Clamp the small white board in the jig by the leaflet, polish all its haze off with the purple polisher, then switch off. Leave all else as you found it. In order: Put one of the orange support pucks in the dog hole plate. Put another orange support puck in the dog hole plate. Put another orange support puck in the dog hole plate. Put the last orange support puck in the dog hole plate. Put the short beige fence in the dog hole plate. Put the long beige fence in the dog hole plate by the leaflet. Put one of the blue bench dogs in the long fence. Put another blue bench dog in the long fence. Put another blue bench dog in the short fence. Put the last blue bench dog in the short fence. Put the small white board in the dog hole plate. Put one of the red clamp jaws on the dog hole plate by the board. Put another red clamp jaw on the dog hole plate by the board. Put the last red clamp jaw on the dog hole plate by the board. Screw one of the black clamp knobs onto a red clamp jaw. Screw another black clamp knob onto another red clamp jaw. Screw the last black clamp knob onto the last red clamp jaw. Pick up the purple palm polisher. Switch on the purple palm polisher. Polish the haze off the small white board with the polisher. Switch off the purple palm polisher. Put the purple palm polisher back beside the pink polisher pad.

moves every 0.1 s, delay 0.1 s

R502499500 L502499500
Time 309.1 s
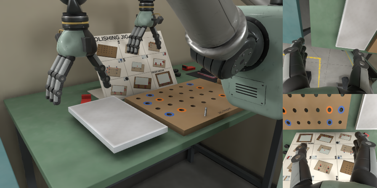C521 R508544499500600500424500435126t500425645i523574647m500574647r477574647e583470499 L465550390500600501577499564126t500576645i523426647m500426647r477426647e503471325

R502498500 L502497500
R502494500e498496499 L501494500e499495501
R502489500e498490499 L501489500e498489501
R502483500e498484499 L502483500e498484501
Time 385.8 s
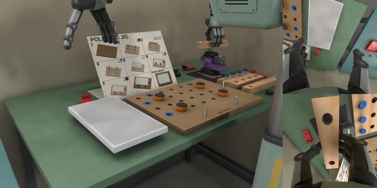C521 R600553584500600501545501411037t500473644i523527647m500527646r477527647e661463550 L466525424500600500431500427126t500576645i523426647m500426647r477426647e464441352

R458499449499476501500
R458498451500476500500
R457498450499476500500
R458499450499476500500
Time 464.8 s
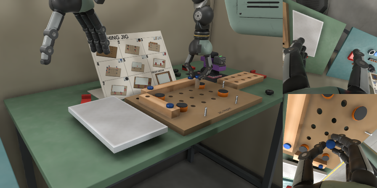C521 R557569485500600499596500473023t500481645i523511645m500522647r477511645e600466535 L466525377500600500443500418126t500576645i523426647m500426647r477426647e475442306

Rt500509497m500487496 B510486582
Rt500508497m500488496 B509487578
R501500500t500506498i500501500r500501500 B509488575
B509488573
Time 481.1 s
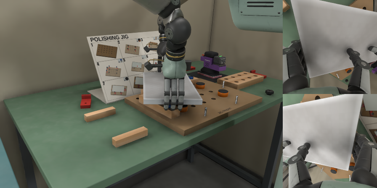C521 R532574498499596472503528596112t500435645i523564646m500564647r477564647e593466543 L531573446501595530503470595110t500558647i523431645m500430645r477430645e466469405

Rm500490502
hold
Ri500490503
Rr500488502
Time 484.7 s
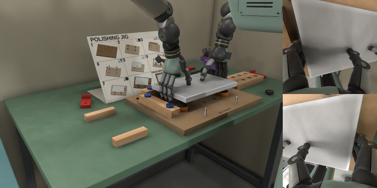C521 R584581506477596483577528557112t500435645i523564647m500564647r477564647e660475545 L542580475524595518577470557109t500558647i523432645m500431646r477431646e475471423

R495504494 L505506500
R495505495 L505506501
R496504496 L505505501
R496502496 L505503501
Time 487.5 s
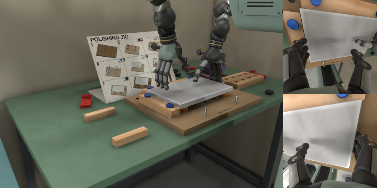C521 R577581504478596483577528557122t500431645i523571646m500571646r477571645e650476548 L537567473523596517577471557119t500569645i523432647m500432647r477432647e472460417

Ri500493502r500492503
Ri500493502m500493502
Ri500493502m500493502
Rm500493502r500493502
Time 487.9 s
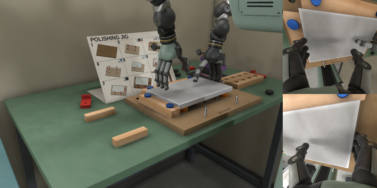C521 R576581504478596483577528557120t500431645i523568646m500568647r477568647e650476548 L537567473523596517577471557119t500569645i523432647m500432647r477432647e472460417

hold
R496498497r500493502
R495498496
R494499495
R493499495i500494502
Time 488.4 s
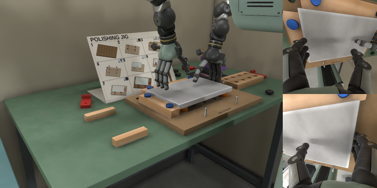C521 R576581504478596483577528557120t500431645i523568646m500568647r477569647e649476548 L537567474523596517577471557119t500569645i523432647m500432647r477432647e472460417

R494498495
Rm500492502r500491502
Ri500492502
Ri500491502m500491502
R496498497m500490502r500490503
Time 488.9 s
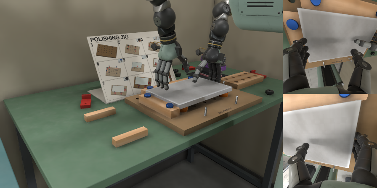C521 R576581503478596483577527558121t500431645i523569646m500569646r477570646e648477548 L537567474523596517577471557119t500569645i523432647m500432647r477432647e472460417

R500497499r500489503
R503493501i500491502m500490502 L497498496
R502484501i500492502r500490502 L489491487499500501500
R500477499 L479484476498500502500
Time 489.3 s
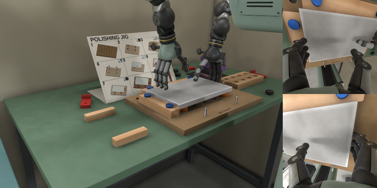C521 R577579505477596483577528557116t500431645i523564647m500564647r477564648e652475547 L535565471523596517577472557119t500569645i523432647m500432647r477432647e471458415

R499475497i500496501m500496501r500495501e505487500 L471479468498500503500
R500477498i500502500m500502500r500501500 L465475462497500504500
R501481499i500506499m500506499r500506499 L463473460496500504500e492473454
R502486499m500507499r500507498 L464473461496500504500e495476452
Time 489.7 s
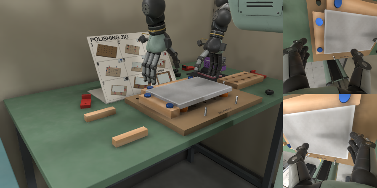C521 R576569504477596483577529558114t500431645i523563648m500563648r477562648e655471547 L520555456518598513578478558119t500569645i523432647m500432647r477432647e466448397

R501491500r500506498 L464473461496500504500e498478449
R500495500i500502499 L464474461496500504500e501482449
L463473460496500505500
R500499498 L462473460496500505500e503499446
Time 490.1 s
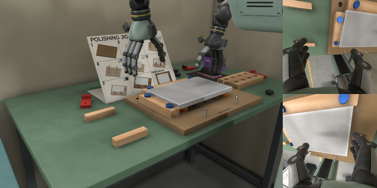C521 R576567505477596483577529557118t500431645i523567647m500567647r477567646e655470547 L504544440511599509579486559119t500569645i523432647m500432647r477432647e466440373

L463474461496500504500
L463474460496500504500
L465474462496501504500e512497458
L468476465496501504500e512497464
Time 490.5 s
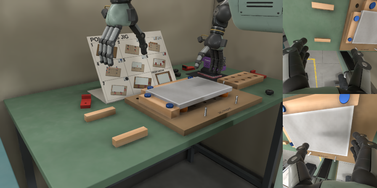C521 R576567504477596483577529557119t500431645i523567647m500567647r477567646e655470547 L488533423506600504580493559119t500569645i523432647m500432647r477432647e470442351

L472479471497500504500e511499473
L477483476497500503500
L482487482497500502500
L488491487498500502500
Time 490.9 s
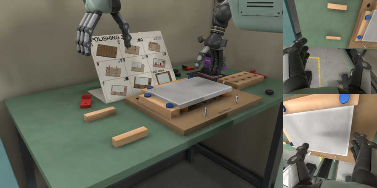C521 R576567504477596483577529557119t500431645i523567647m500567647r477567646e655470547 L477525413502600501581498559119t500569645i523432647m500432647r477432647e474443340

L494495492e503497497
L498497496
hold
hold
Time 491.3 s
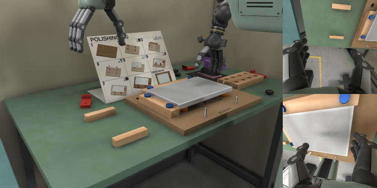C521 R576567504477596483577529557119t500431645i523567647m500567647r477567646e655470547 L475524411501600500581499559119t500569645i523432647m500432647r477432647e475443338

hold
hold
B501499500
B508492499
B518481498
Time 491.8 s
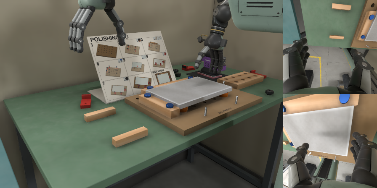C521 R576566505477596483577529557119t500431645i523567647m500567647r477567646e655470548 L475524412501600500581499559119t500569645i523432647m500432647r477432647e475442340

B526473498
B526474498
B520480498
hold
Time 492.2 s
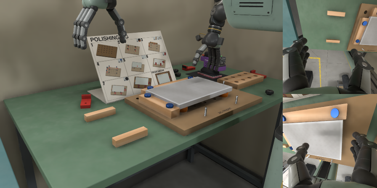C521 R577567521477596482577529557119t500431645i523567647m500567647r477568646e656470562 L475524428501600500581500559119t500569645i523432647m500432647r477432647e474442356

hold
hold
hold
hold
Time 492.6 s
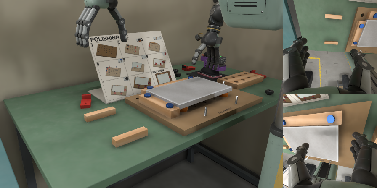C521 R577566518477596484577529557119t500431645i523567647m500567647r477568646e656470562 L475524425500600501581499559119t500569645i523432647m500432647r477432647e474443355

hold
hold
hold
hold
